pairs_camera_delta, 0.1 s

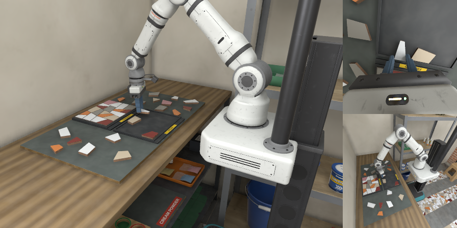R -149 -27 1334, 5 92 39, -16 40 -90, 32. Base. Camera 573, 4 -91 -40

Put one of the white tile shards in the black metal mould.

position x=-1 y=+1 z=+0 rotation rx=-0.1 ry=+0.4 rz=+0.3 grip=-7 | base forward=+0 left=+0 turn_left=+0.0
